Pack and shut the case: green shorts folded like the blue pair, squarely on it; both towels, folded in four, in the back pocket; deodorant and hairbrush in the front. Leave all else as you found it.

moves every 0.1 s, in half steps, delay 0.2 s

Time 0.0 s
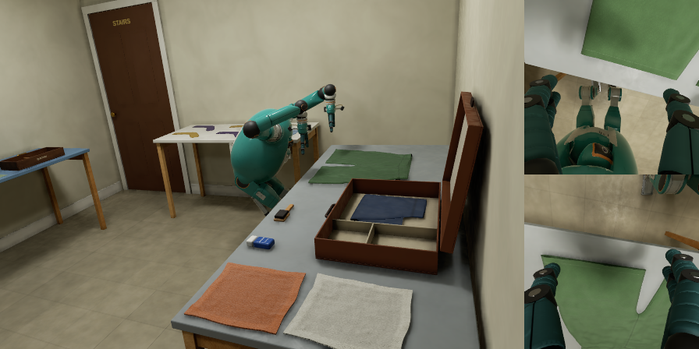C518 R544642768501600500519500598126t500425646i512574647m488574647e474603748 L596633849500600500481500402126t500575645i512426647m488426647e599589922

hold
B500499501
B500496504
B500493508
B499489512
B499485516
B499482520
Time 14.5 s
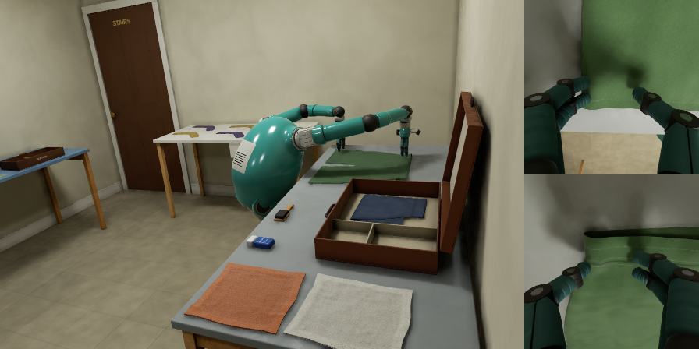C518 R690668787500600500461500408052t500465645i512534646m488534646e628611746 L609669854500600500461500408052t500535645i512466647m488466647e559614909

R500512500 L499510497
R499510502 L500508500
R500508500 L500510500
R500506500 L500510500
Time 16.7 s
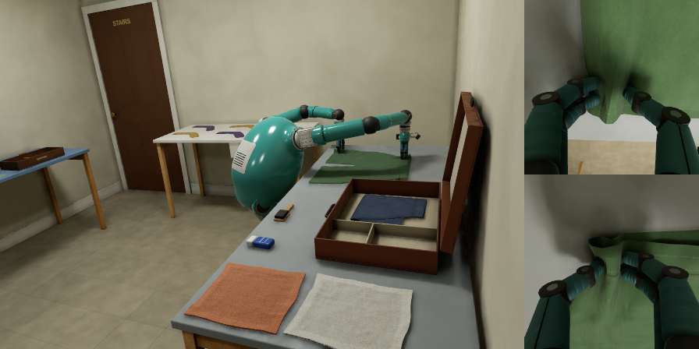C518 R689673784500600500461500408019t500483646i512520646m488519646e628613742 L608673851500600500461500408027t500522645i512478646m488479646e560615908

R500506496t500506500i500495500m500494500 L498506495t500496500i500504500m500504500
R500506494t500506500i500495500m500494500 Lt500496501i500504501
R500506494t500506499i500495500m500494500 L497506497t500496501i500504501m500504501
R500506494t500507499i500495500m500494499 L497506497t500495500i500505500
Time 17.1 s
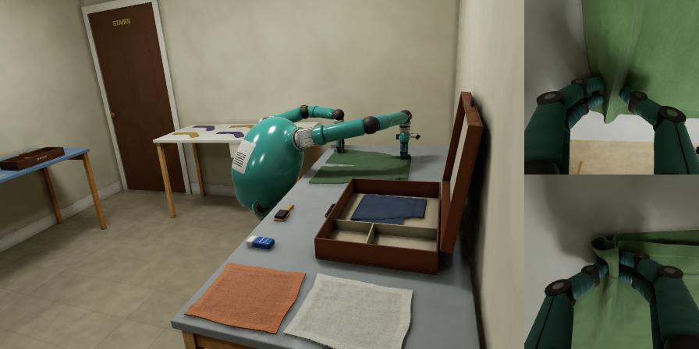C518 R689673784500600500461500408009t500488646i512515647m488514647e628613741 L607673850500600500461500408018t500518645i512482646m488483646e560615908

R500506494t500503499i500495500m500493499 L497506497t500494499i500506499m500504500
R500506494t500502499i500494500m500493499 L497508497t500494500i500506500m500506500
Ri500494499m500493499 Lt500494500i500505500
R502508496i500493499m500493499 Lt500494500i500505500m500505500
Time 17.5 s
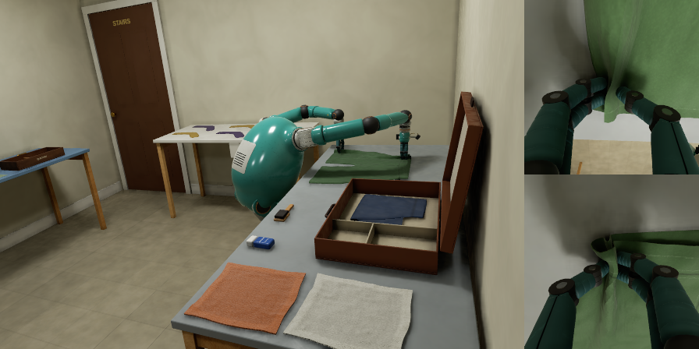C518 R688673783500600500461500408005t500489647i512512647m488510648e627613740 L607672849501600500461500408010t500513646i512487647m488486647e560615907

Ri500493499m500495499 Lt500499500i500506500m500506500
Rt500510496i500494498m500493497 Lt500500499i500506499m500506499
Rt500523488i500484492m500483491 Li500507499m500507499
Rt500534479i500476486m500475486 L500508500i500507499m500507499
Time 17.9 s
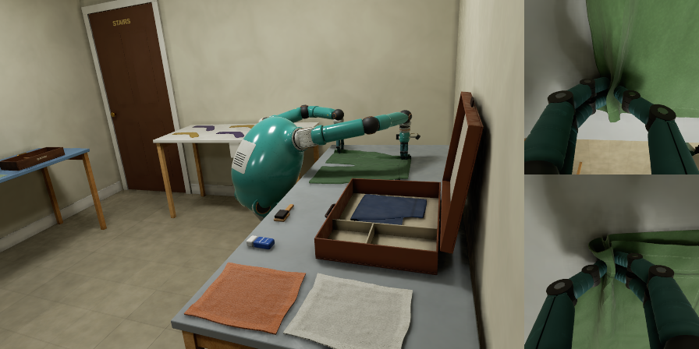C518 R688673782500600500461500408004t500487647i512509648m488508648e627612740 L607672849501600500461500408004t500511647i512491647m488491647e561615907

Rt500536476i500473484m500472484
Ri500474485 Li500504499m500504499
Lt500485494i500510495m500510495
Lt500473485i500519489m500519489
Lt500466478i500526484m500526484
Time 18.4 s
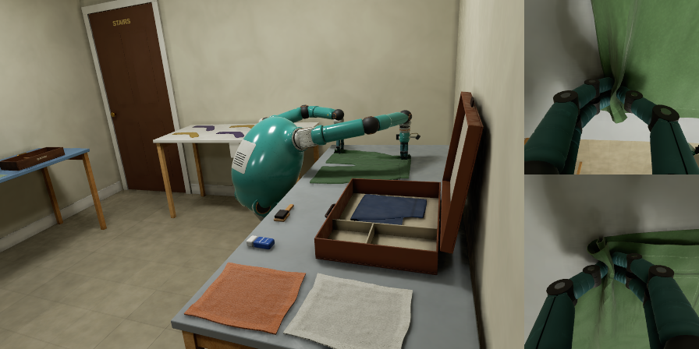C518 R688673782500600500461500408001t500489646i512508646m488507647e627613740 L607672849501600500461500408001t500514646i512495647m488495647e561615907

Lm500525485
hold
R501504498 L499500502
R500496496502500501500 L497486497502500501500t500469480
R500488494503500499500 L496472494503500499500
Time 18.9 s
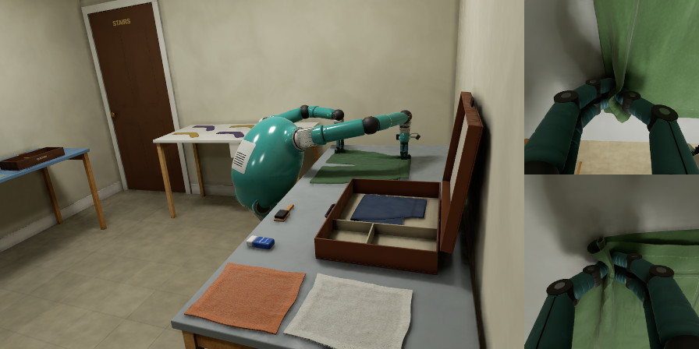C518 R688673782500600500461500408001t500489646i512508646m488507647e627613740 L607673848500600500461500408000t500510645i512497646m488497646e561615907

R499482493503502497500 L496464490503502499500
R498478495 L497462492503500499500
R498478495503500499500 L497464492504500500500
R498480495503500499500i500475486 L497464492504500500500
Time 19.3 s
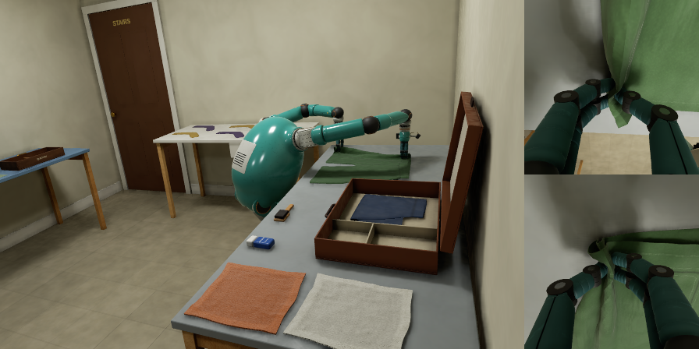C518 R688671781501600502460502408001t500489646i512507646m488507647e627612738 L606668847501600501460501408000t500510645i512497646m488497646e561612906

R498480495503500499500 L498464490503500499500
R498480495504500500500 L497462488503500497500
R495480491505500498500 L493462482505500498500
R493482486508500497500 L490458476508500497500
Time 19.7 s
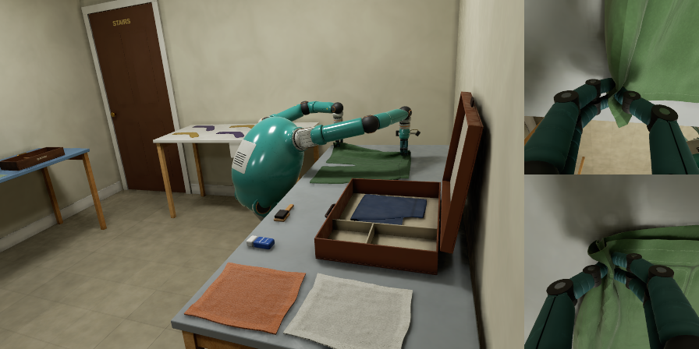C518 R687666780502600504460504408001t500489646i512507646m488507647e626610735 L606660845502600504461504408000t500510645i512497646m488497646e562607904

R494482484508500497500 L489456474508500497500
R494482484508500497500 L489456474508500497500
R493482486508500497500 L491456475508500497500
R493482486508500497500 L489456474508500497500
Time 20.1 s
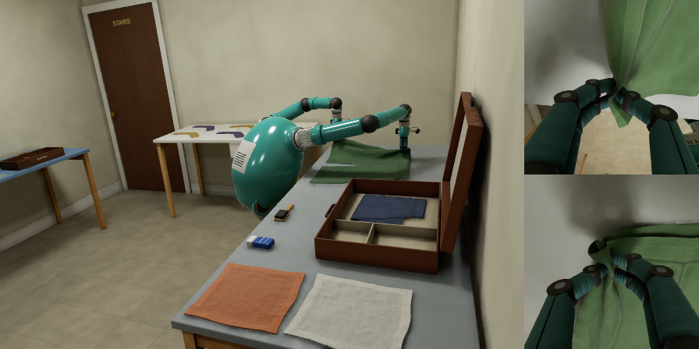C518 R686662778504600509460509409001t500489646i512507646m488507647e623608730 L604651841504600509461510409000t500510645i512497646m488497646e563601899

R494482484507500499500 L489458474507500499500e498460469
R494482484507500499500 L491458475507500499500e492448466
R493482486506500496500 L489456474506500496500e491448466
R494486489506500496500 L490462478506500496500e493462471
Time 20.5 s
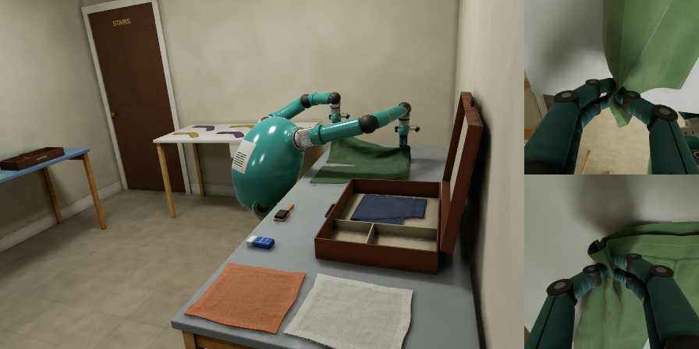C518 R685658775506599514461516409001t500489646i512507646m488507647e620607724 L602641835506599514461516409000t500510645i512497646m488497646e563594892

R496492494 L496482490e495482485
Le500496496
hold
L500500500
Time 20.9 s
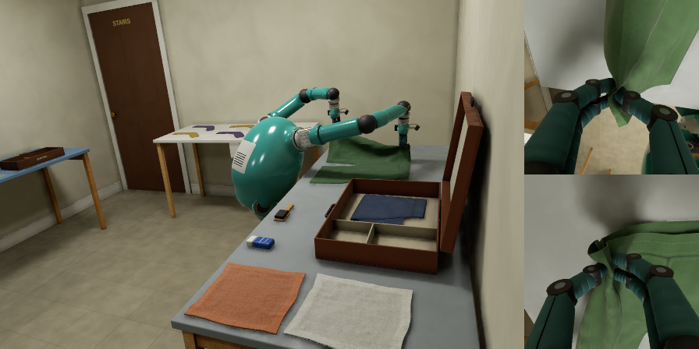C518 R683655773508598518461520410001t500489646i512507646m488507647e618606720 L600634831508598518461520410000t500510645i512497646m488497646e562585886

hold
hold
hold
hold
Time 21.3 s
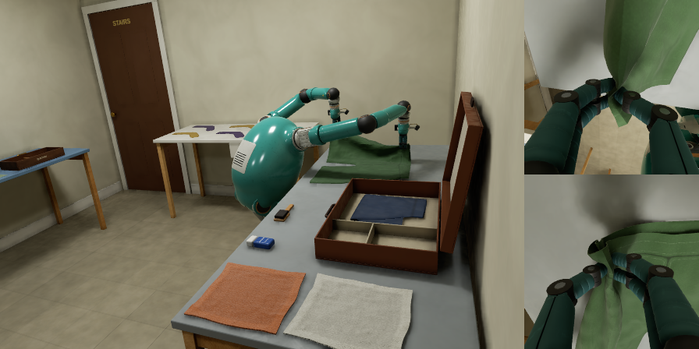C518 R684655773508598518461520410001t500489646i512507646m488507647e618606720 L600634831508598518461520410000t500510645i512497646m488497646e562586886

hold
B496496500
B488490500
B479483500
B471476500
B465471500
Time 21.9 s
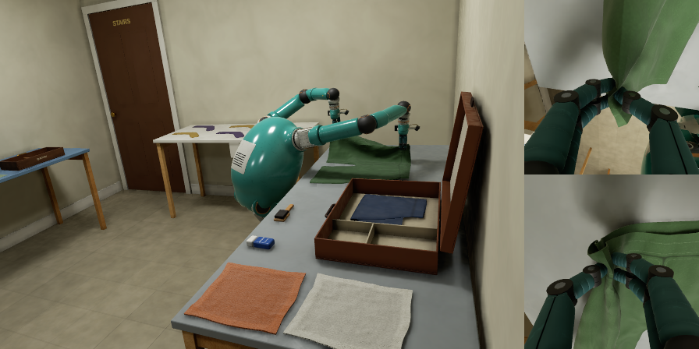C518 R682655770508598518461519410001t500489646i512507646m488507647e617606717 L599634828508598518461519410000t500510645i512497646m488497646e561586884

B462468500
B460467500
B460467501
B462469501
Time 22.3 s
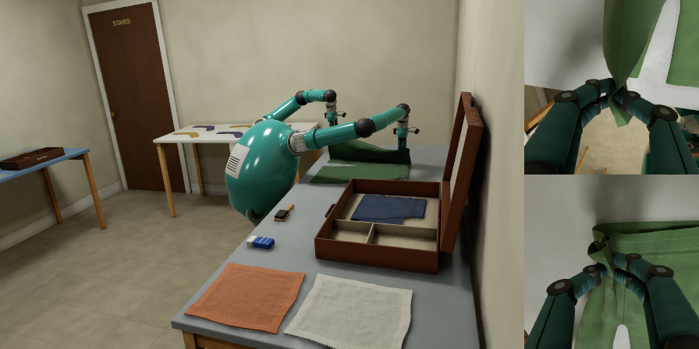C518 R674655750508598518461520410001t500489646i512507646m488507647e610606700 L591634808508598518461520410000t500510645i512497646m488497646e554586866

B466472500
B473477500
B480483500
B488490500
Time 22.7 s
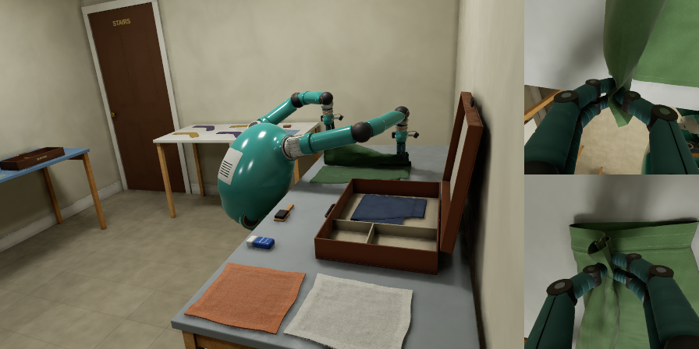C518 R666655731508598518461520410001t500489646i512507646m488507647e602606680 L583634789508598518461520410000t500510645i512497646m488497646e545586847

hold
hold
hold
hold
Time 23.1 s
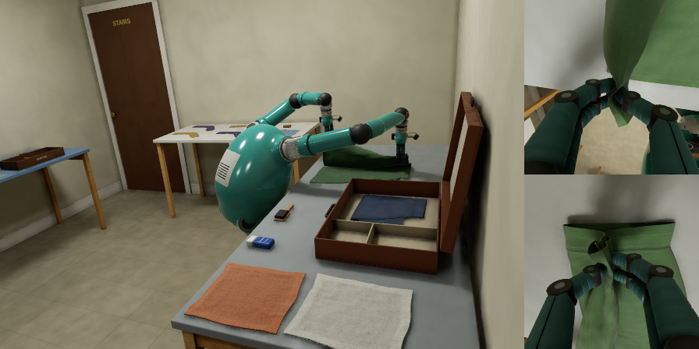C518 R664655726508598518462520410001t500489646i512507646m488507647e599606673 L581634784508598518461520410000t500510645i512497646m488497646e542586839

hold
hold
hold
hold
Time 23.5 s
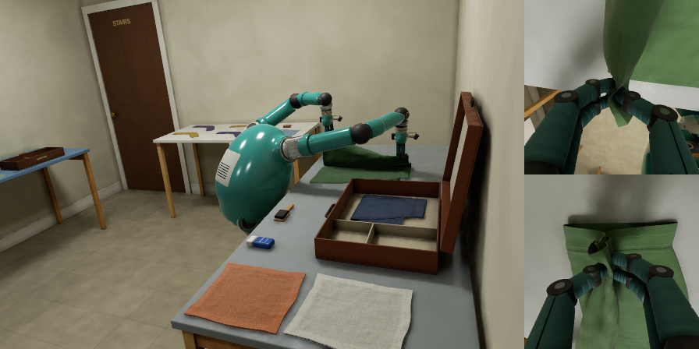C518 R665655727508598518462520410001t500489646i512507646m488507647e599606674 L581634784508598518461520410000t500510645i512497646m488497646e543586840

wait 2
R499504497508500497500 L495504491503500499500
R497508497515500495500 L492508484505500498500
R494510493518500494500 L490508478508500497500
R496508494516500492500 L490508478508500497500
R497508497518500493500 L489508480508500497500
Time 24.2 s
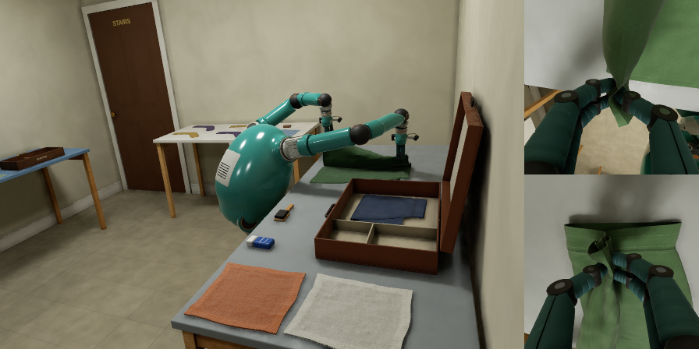C518 R664656726510597523462525411000t500489646i512507646m488507647e598606670 L580635783509598520462522410000t500510645i512497646m488497646e543585838

R497508497518500493500 L489508480508500497500
R496510494518502493500 L490510478508500497500
R496510494518500494500m500473485 L490510478508500497500
R497508497518500494500 L489508480508500497500
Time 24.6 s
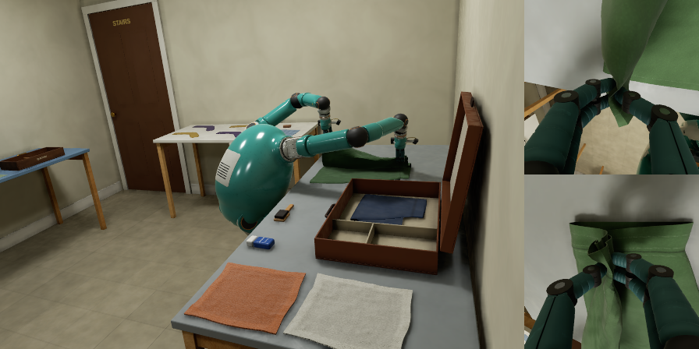C518 R664658726516592535464539415000t500489646i512507646m488507647e593607663 L578637778511596526462528412000t500510645i512497646m488497646e544584832

R497508497516500494500 L491508481505500498500
R497506497510500496500 L494506489503500499500
hold
hold
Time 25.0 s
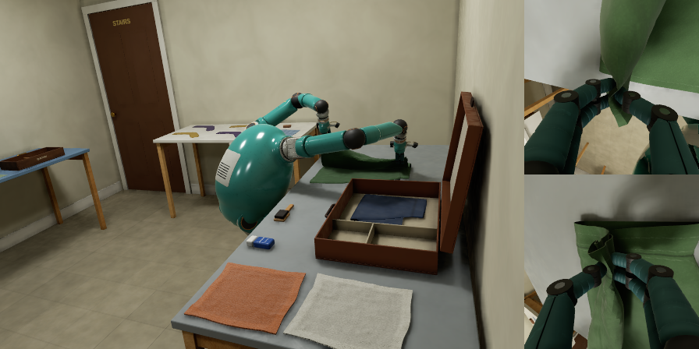C518 R663659725520586546466551421000t500489646i512506646m488506646e588607658 L576639774513594531463534413000t500510645i512497646m488497646e545584827

hold
hold
hold
R501500503
L501500503 B499499500
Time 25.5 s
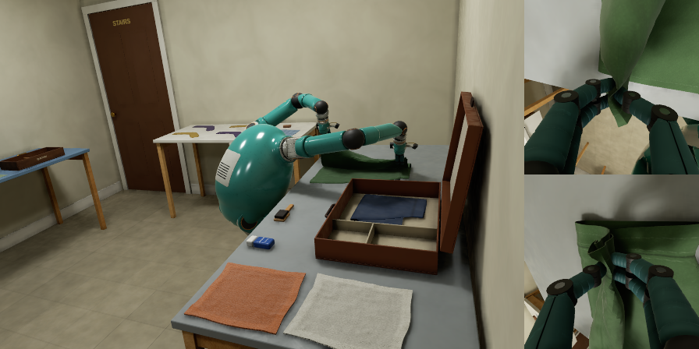C518 R663660725521585548466552422000t500489646i512506646m488506646e588607657 L576639773513594531463534414000t500510645i512497646m488497646e545584826

R502500505 L502500505 B497498500
R503498508 L503498508 B496497500
R504498510 L504498510 B496496500
R505500513 L505500513 B495496500
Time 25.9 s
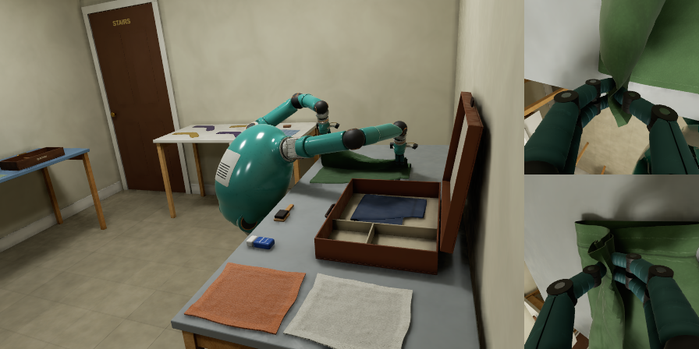C518 R663660725521585548466552422000t500489646i512506646m488506646e588607657 L576639773513594531463534413000t500510645i512497646m488497646e545584826

R507502514 L507502514 B494495500
R506500516 L506500516 B492494500
R507498518 L507498518 B491494500
R509500521 L509498521 B491493500
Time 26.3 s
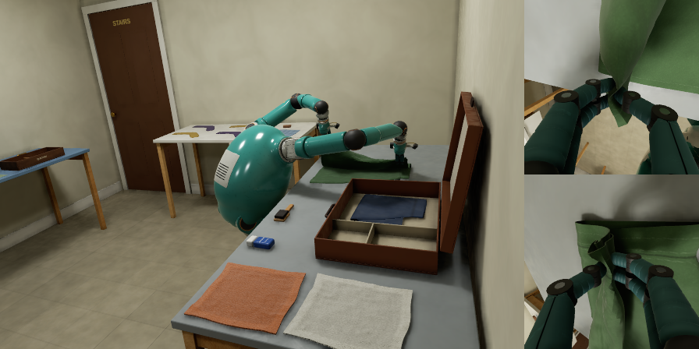C518 R663660725521585548466552422000t500489646i512506646m488506646e589608656 L576639774513594531463534413000t500510645i512497646m488497646e544584826

R510500522 L510500524 B491492500
R512500523 L511500524 B490492500
R511500524 L511500524 B489492500
R511498526 L511498526 B488491501
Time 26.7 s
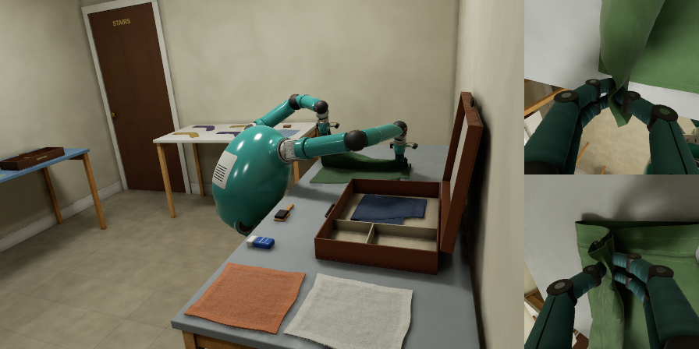C518 R663660725520585548466552422000t500489646i512506646m488506646e589609655 L576639774513594531463534413000t500510645i512497646m488497646e541585825

R510498528 L511500526 B488491501
R513500527 L513500527 B488490500
R514500530 L514500530 B487490500
R513500531 L514500530 B487490500
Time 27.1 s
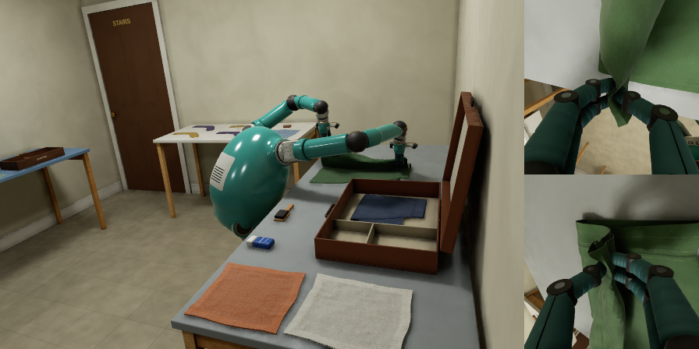C518 R663660725520585548466552422000t500489646i512506646m488506646e590610654 L575639774513594531463534413000t500510645i512497646m488497646e537586823

R512498529 L511500531 B487490500
R514500530 L513500531 B487489500
R514500530 L514500530 B487489500
R514500530 L514498530 B487490500
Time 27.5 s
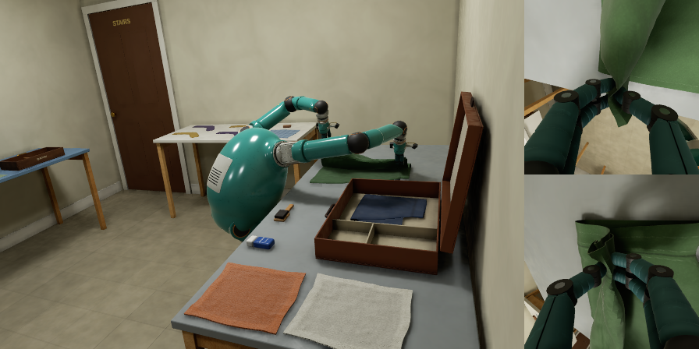C518 R663660725520585548466552422000t500489646i512506646m488506646e591611653 L575639774513594531463534413000t500510645i512497646m488497646e533587821

R513498531 L514500530 B487490500
R511500531e514496530 L513500531501502498500 B487490500
R513500527 L512500529 B487490500
R513498527 L513500527 B487490501
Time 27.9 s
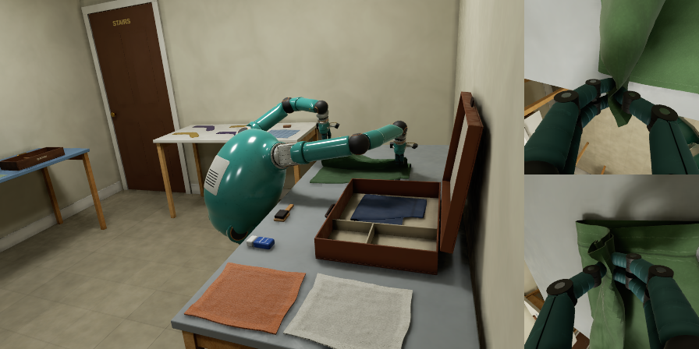C518 R663660725520585548466552422000t500489646i512506646m488506646e592612652 L576639774513594531463534413000t500510645i512497646m488497646e529588819

R513500527 L513500527 B488491501
R511500526 L511500524 B489491500
R510500524 L510500524 B490492500
R510500522 L510500524 B490492500
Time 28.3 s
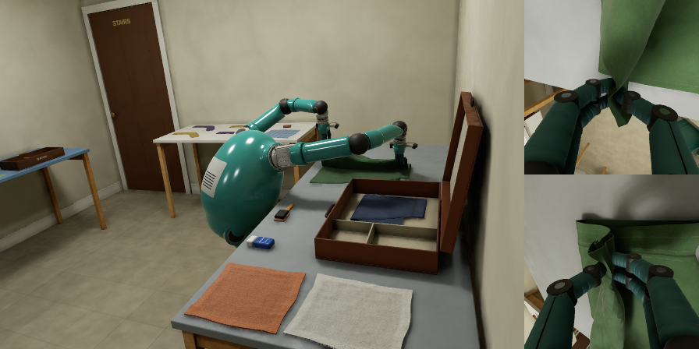C518 R663660725520585548466552422000t500489646i512506646m488506646e591612652 L575639773514594531463534414000t500510645i512497646m488497646e525588816

R510500522 L509498521e492496508 B490493500
R509498521 L509500519 B491493500
R508498516 L507498518 B493494500
R506500516 L508500516 B494495500
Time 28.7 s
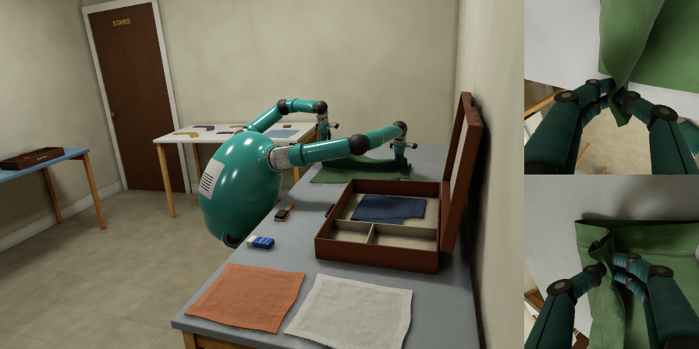C518 R663660725520585548466552422000t500489646i512506646m488506646e591613652 L575639773514594531463534414000t500510645i512497646m488497646e521589814

R507502514 L507502514 B494495500
R503500512 L503500512 B494496500
R503498508 L501498507 B496497500
R503500508 L501500507 B497498500
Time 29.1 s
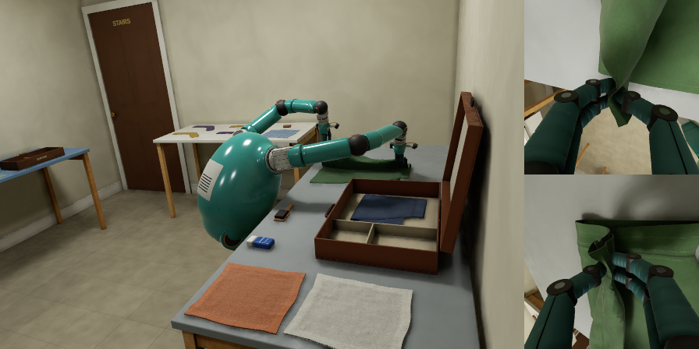C518 R663660725520585548466552422000t500489646i512506646m488506646e591613653 L575639773514594531463534414000t500510645i512497646m488497646e519589812

B498498500
L503500503
hold
hold
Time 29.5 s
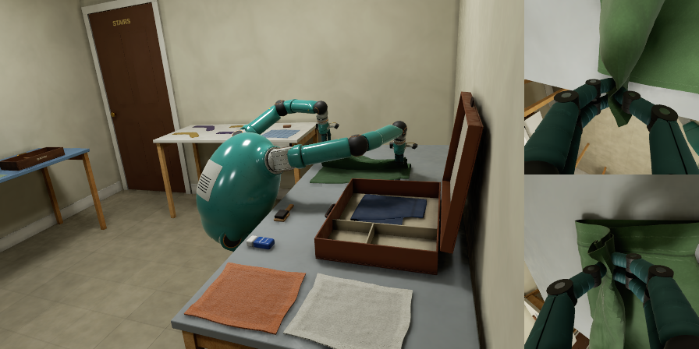C518 R663660725520585548466552422000t500489646i512506646m488506646e590614653 L575639773514594531463534414000t500510645i512497646m488497646e518589811

hold
hold
hold
hold
R501502498503500499500 L492508484503500497500
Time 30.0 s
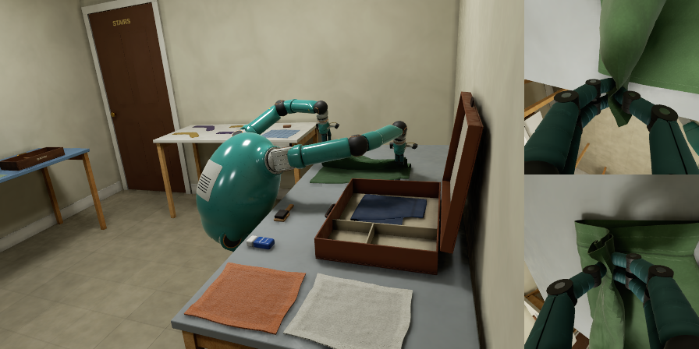C518 R663660724520585548466552422000t500489646i512506646m488506646e590614653 L575639773514594531463534414000t500510645i512497646m488497646e518589811

R502504496 L486516466508500497500
R500506496503500499500 L483520458510500498500
R500508496505500498500 L483522458510500496500
R502508496 L482522460510500496500
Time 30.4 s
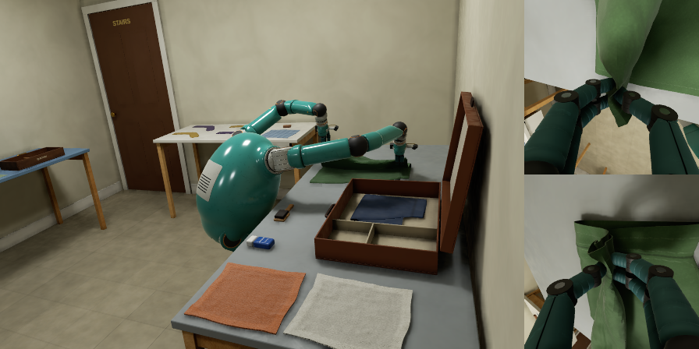C518 R663660724521585549467553422000t500489646i512506646m488506646e590614652 L574641769516592535463538415000t500510645i512497646m488497646e519589808

R502506496505502498500 L482520460510500498500
R500506496 L482518460508500497500
R500506496503500499500 L483520458509500495500
R502506496505500498500 L483520458510500496500
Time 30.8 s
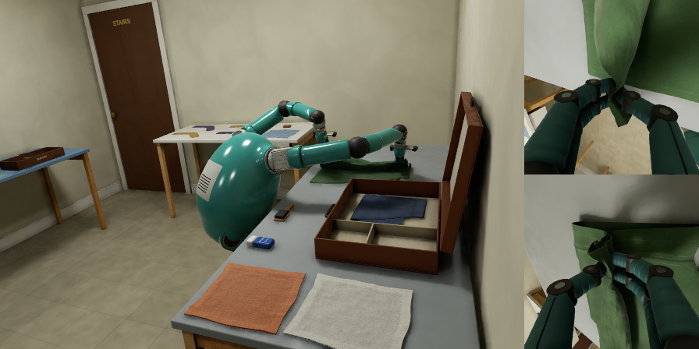C518 R663662723522582552467557424000t500489646i512506646m488506646e590615650 L570646760518589542465545418000t500510645i512497646m488497646e523589801

R502506496505500498500 L484520461510500498500
R502506496505500498500 L484524465508500497500
R499506497 L485526468508500497500
R499506497503500497500 L486528470508500497500
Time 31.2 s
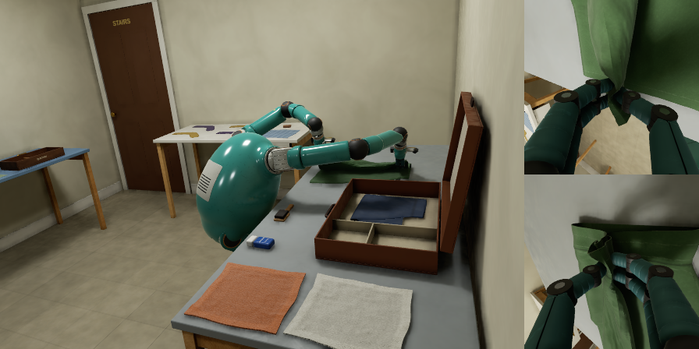C518 R663663722523581554468559426000t500489646i512506646m488506646e589616647 L566650751521585548466552422000t500510645i512497646m488497646e526590793

R500506496505500498500 L488526471508500497500e510504461
R500508496504500500500 L486526470508500497500e505494457
R500506496504500500500 L486526470508500497500e501486451
R499506497505500498500 L486528470508500497500e503494451
